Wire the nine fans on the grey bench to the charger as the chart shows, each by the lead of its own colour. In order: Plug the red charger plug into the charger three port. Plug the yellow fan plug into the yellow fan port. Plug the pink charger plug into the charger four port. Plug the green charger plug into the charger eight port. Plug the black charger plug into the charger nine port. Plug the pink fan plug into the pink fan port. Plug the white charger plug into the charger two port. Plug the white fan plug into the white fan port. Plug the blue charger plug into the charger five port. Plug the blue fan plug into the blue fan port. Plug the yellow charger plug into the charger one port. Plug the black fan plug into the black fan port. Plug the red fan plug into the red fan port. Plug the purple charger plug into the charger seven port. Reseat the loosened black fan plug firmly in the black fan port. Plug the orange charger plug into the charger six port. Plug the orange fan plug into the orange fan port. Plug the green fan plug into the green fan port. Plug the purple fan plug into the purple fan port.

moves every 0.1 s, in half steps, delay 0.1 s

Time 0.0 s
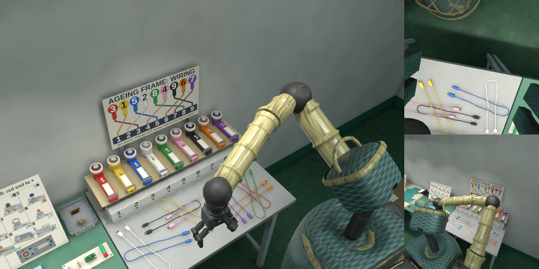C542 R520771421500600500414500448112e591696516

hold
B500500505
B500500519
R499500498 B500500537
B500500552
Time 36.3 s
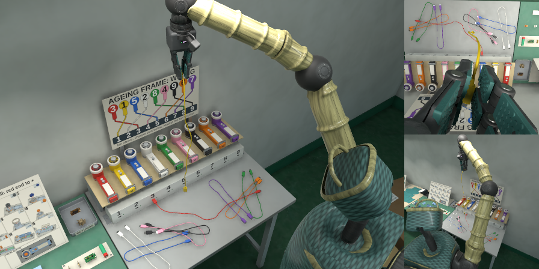C542 R490660500500600500406500465012e596659501

hold
hold
hold
hold
hold
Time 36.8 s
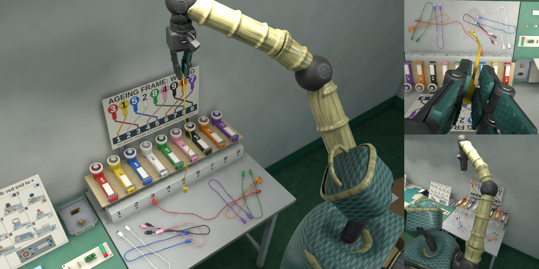C542 R490660500500600500406500465012e596659501

hold
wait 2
R502502499
R512508505
R525518514
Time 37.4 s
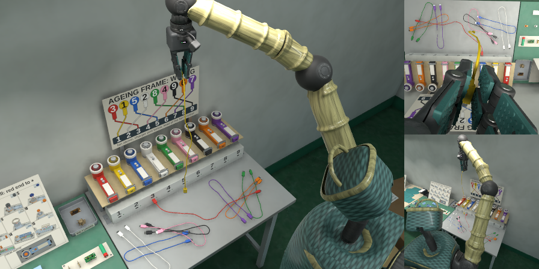C542 R491660500500600501406500465012e598659502

R542530526
R558542536
R573552544498498499500
R582560550
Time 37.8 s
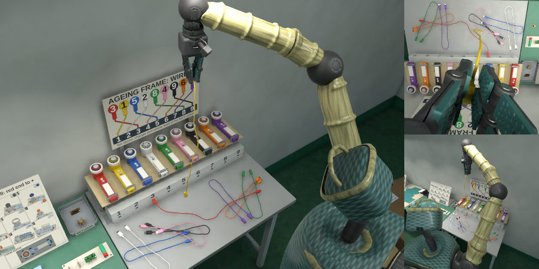C542 R503670507500600500407500464012e613661515

R585564553500496500500e602522567
R587564552500496500500e602526561
R589564550498496499500e597534558
R585568551499496498500
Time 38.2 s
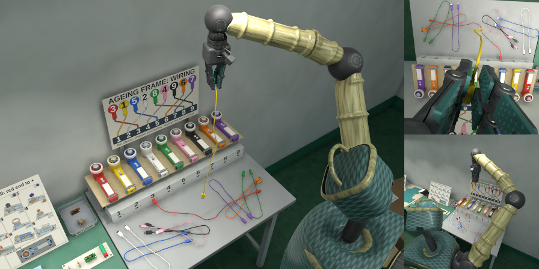C542 R520683518499600500408499462012e630665526

R579576551499494498500
R567584546
R545594535500496500500
R521602523500496500500
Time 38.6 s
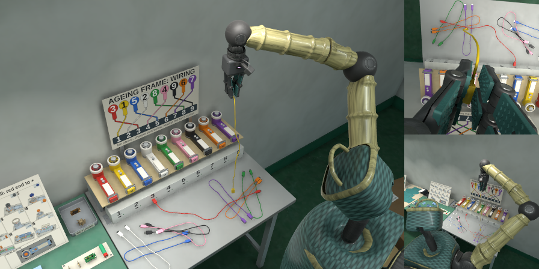C542 R537704529499600500409499458012e653679540

R488606508499496498500
R459606495499494498500
R433598483
R419588477501496502500
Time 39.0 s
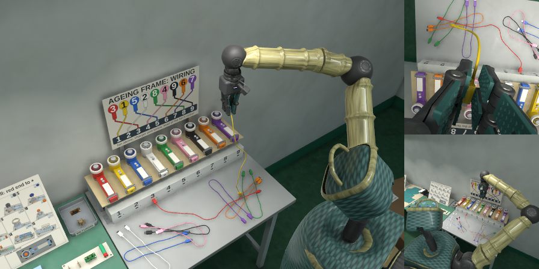C542 R530727529500600500411500455012e648685545

R411576471501494502500
R404568467
R397560466501496502500
R395556465501494502500
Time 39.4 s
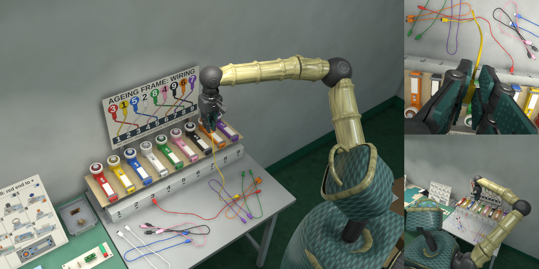C542 R509743523501600500412500452012e627688544

R397558464
R399564466501496502500
R406570468501494502500
R411578471
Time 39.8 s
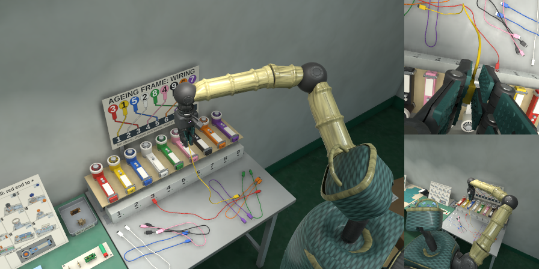C542 R488758516501600500414501448012e605693541

R418584473501496502500
R422592474501494502500e420538481
R429596476
R435600477501496502500
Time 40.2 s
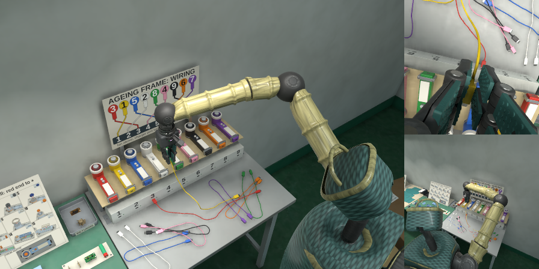C542 R472775511501600500416501446012e590699538

R438602478501494504500
R438602478
R437602476501496502500
R439600475502496501500
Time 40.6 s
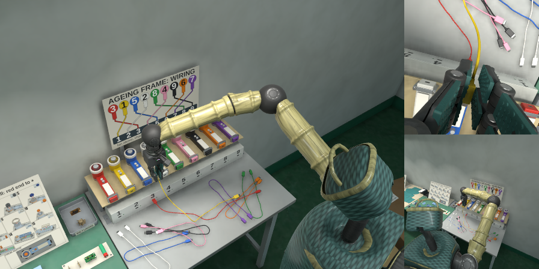C542 R459798506500600500418500443012e574712534

R443594474502496501500
R448582471
R460562468e454538469
R471542469e468522474
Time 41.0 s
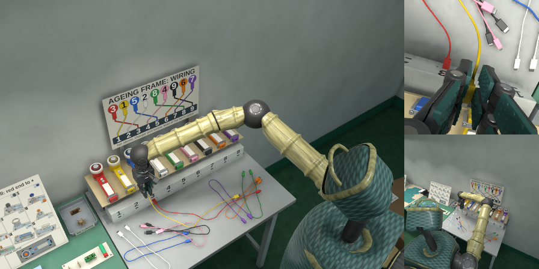C542 R446820498501600500419501441012e558727526

R473532487e474524480
R470532511e477532486
R474526520e483530492
R483518519e491520496
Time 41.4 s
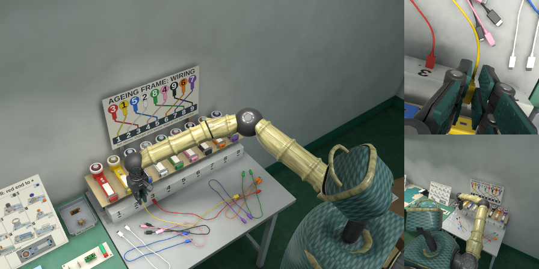C542 R441826498500600500419501441012e553732523

R493506510e495508497
R499500502e499498498
Re500498500
hold
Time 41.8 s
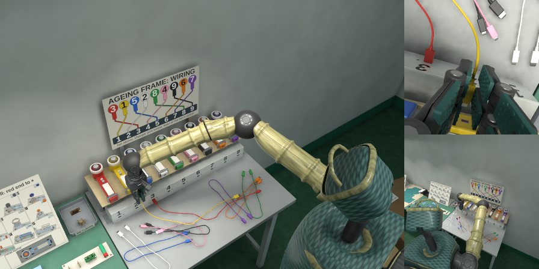C542 R439828500500600501419500441012e552735522

R498500501
R492498502501498502500
R485498506
R484500509501500502500
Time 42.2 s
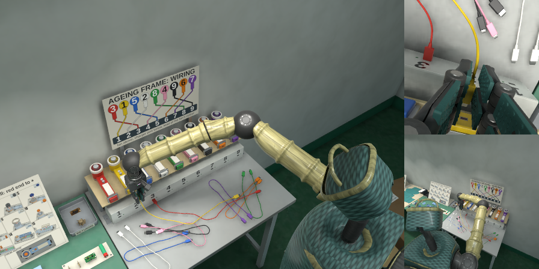C542 R438828501499600501420500441012e551736521

R484500509
R488500508501500502500
R492500508
R494500508
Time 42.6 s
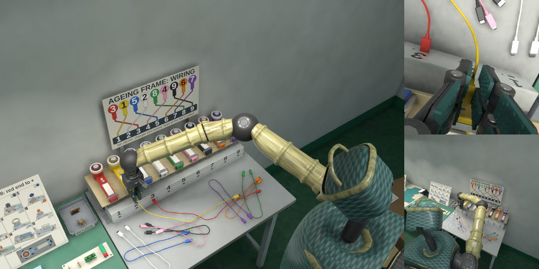C542 R435828503498600501419499441012e550737520

R496498507
R494500510
R493498512
hold
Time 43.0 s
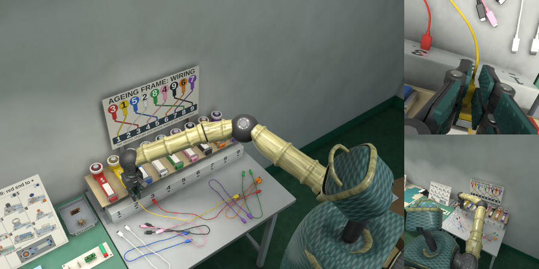C542 R434828504499600500419499441012e549738520

R493500510
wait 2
R499500502
R503500497
R505500495
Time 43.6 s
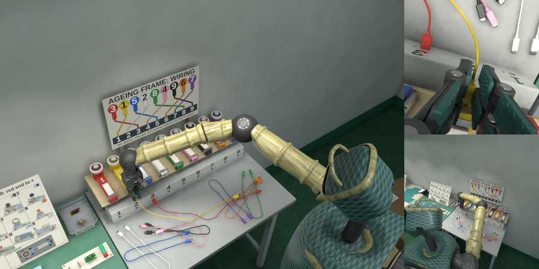C542 R434828504498600501419499441012e550738520

R505502495
R501502498
R498500501
R497500503
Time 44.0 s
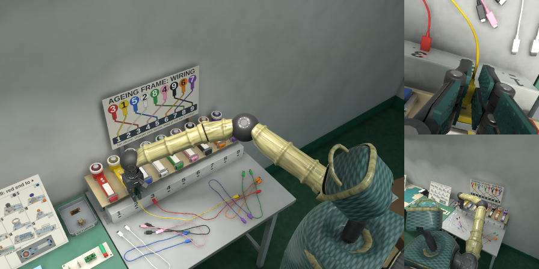C542 R435828503498600501419499441012e550737521

R495500505
R493500510
R493500512
R493500512
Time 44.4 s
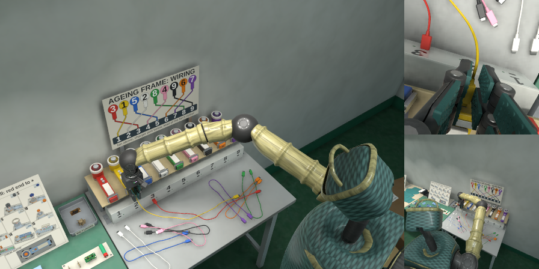C542 R434828504499600500419499441012e549739520

hold
hold
R491500511
R489500513
R488502516
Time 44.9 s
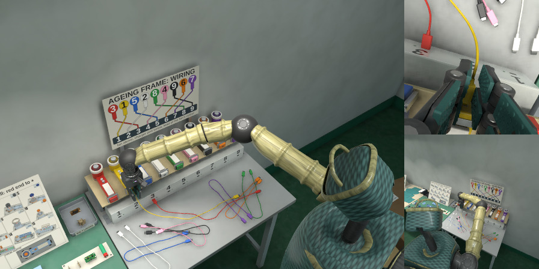C542 R434828504500600500419500441012e549739520

R488502516504500505500
R491502511508500506500
R491504511511500509500
R492502508
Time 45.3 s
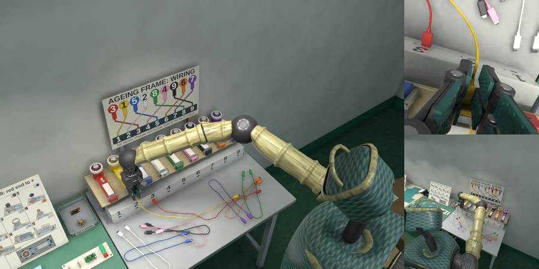C542 R434828505499600501419499441012e549739520

R493500506503500503500
R497500503500500500500
R499500498498498501500
hold
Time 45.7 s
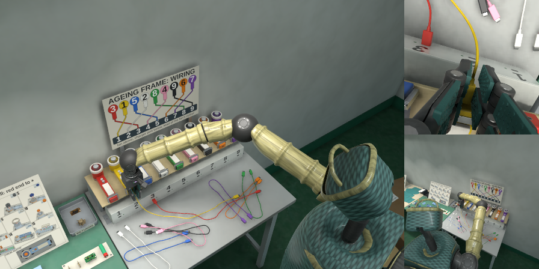C542 R434828505497600503419499441012e550738520

R499500498500500500500
hold
hold
R499500498500500500514
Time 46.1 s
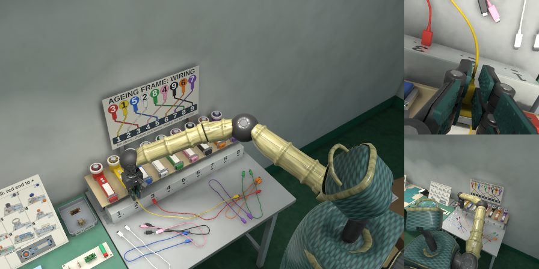C542 R434828505497600503419499441012e550737520

hold
hold
hold
R503490497
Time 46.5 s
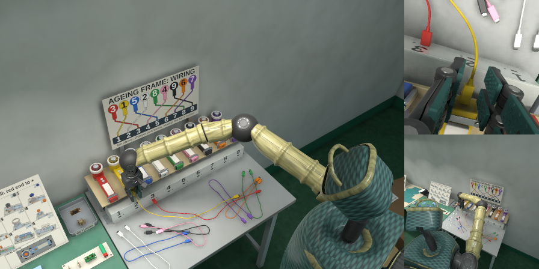C542 R433828504497600503419499441026e550738520

R508476492
R517470481498502501500
R533476470498508501500
R536486471500528500500e518458505
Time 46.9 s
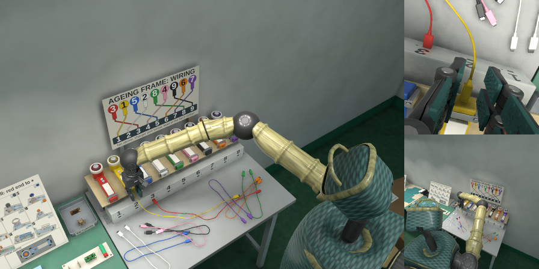C542 R436824501497600502418498442026e553732522

R528494480499554498500
R517498485498574499500
R511500489498580501500
R512500492500582500500
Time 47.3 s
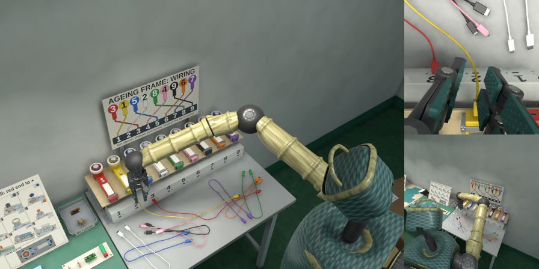C542 R442822497498600503402499483026e554725521

R514500492499584498500e495472481
R511500489498584501500e495472481
R510500491498584501500e498474484
R514502492498584501500e498474484
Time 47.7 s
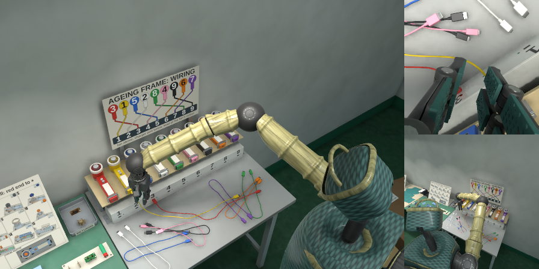C542 R445823495500600503411499545026e553719517

R512500490500584500500
R511500489500584500500
R512500490499584502500
R512500492499584502504e500466479
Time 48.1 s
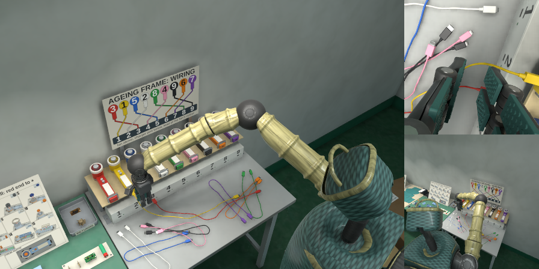C542 R447823493502600502449499586026e553715514

R512502492500582500500
R512500490500582500509
R512502490500584500500
R512500492501584502504e497466468
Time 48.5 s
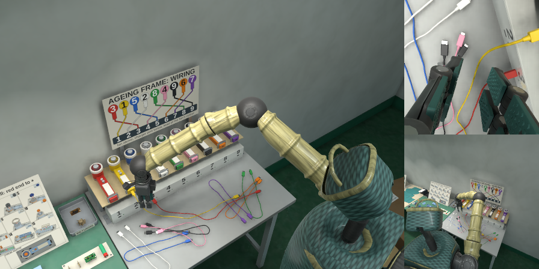C542 R450824491502600501511499599035e552708509

R512502490499582502500e496464464
R512500490501584502504e500476479
R512502490500584500500e502488493
R512506490498584501504e504492499
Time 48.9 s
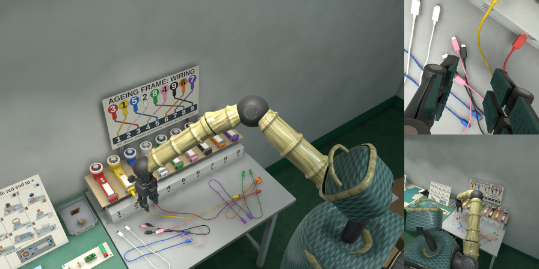C542 R452824490501600500569499573044e552701503

R512504492500582500500e504494501
R512502490500582500505e505496505
R511504489501584502500e503490495
R510504493501584502504e500490492
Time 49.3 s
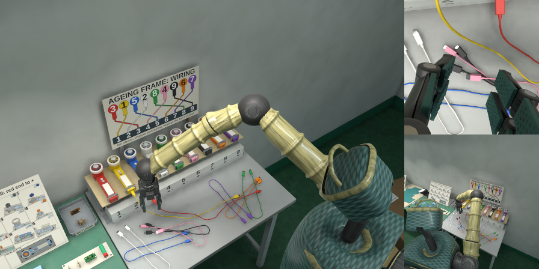C542 R455825487501600499599499517053e553700503

R510504493500582500500e499490490
R510506491500582500504e500492492
R512506490500584500500e501494496
R514508490500582500504e497488482
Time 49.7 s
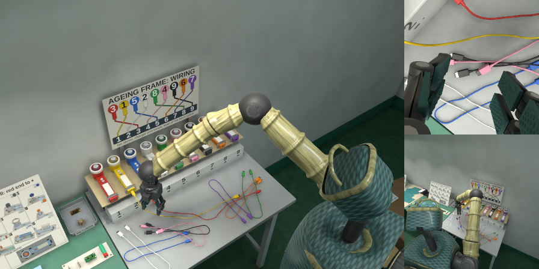C542 R458826485500600500585500447061e553697501

R516512489500580500500
R520532484500562500500
R525562478500528500500
R524582483
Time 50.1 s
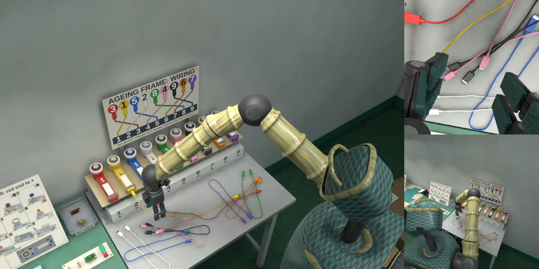C542 R461830483500600500550500413066e552694495

R514584490
R507568494500500500500
R503548497
R502526499
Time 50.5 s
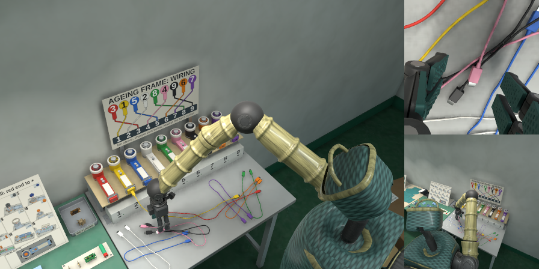C542 R465848480500600500547500412066e546702493

hold
R499500498
hold
hold
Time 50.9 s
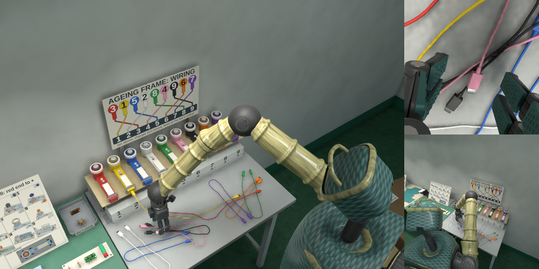C542 R465851480500600500547500412066e545704493

R502512499500502500463
R505524496500504500500
R509528495
R513524496500502500500
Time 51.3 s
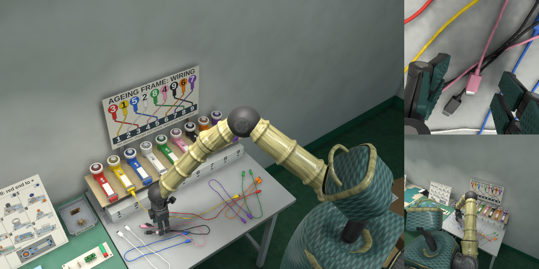C542 R465854480500600500546500411040e543706492

R512520499
R504516501
R500510500
hold
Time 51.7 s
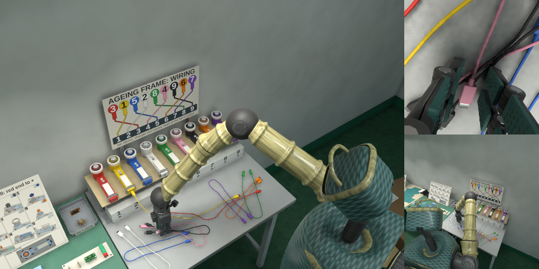C542 R467858479500600500545500411029e543708492

hold
R499502498500500500471
hold
hold
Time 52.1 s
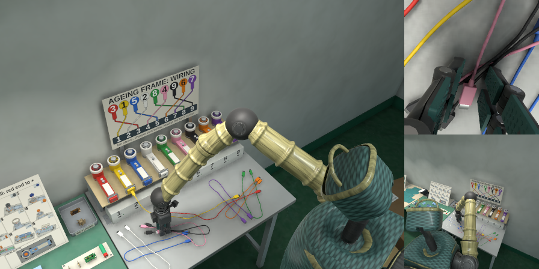C542 R467858480500600500545500411023e542708492

hold
hold
hold
R496490499
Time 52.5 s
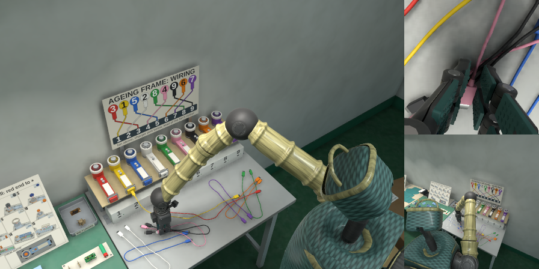C542 R467859479500600500545500411015e542708492

R490478501
R488462501
R493452504500498500500
R514448515500488500500
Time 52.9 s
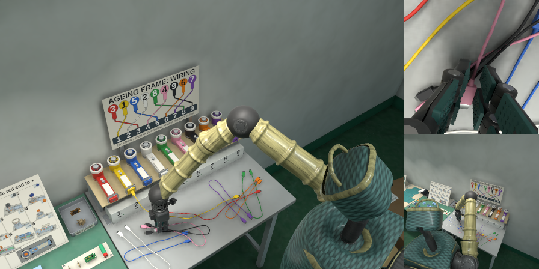C542 R465853479500600500545500411015e544706492

R536448525500474500500
R551454534499454498500
R557460540499436498500e559470562
R559468542499426498500e563480570
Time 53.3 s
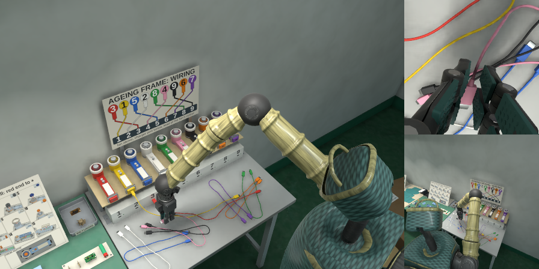C542 R474842486500600500567500426015e553697500

R556470538501422498500
R554472537501424498500
R554472539500424500500
R556472538500422500500
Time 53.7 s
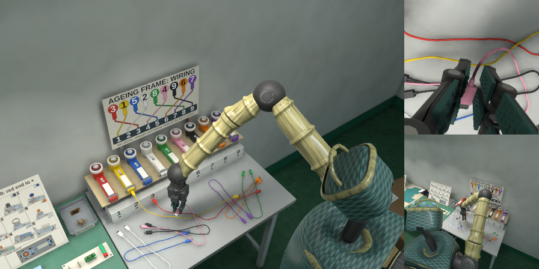C542 R487834496500600500599501484015e571693519

R556472538499422498500
R554472537499424498500
R554472537499424498500
R554472537499424498500
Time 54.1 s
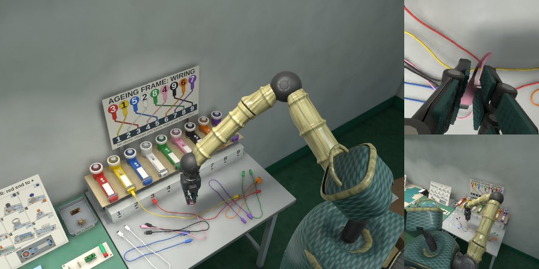C542 R500828504499600500590500543015e589695534

R556472536499424498500
R556472536502424499500
R554472537502422499500
R553472535499422498500
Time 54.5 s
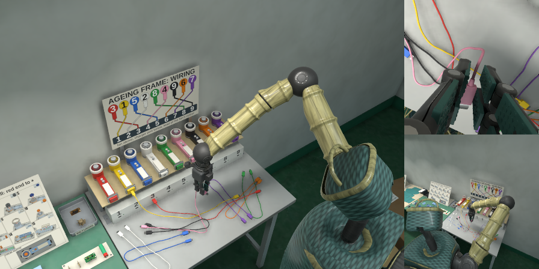C542 R512821513499600500551500586015e608697545

R554472537499424498500
R554472539499424498500
R552474537499424498500
R545478535502432499500
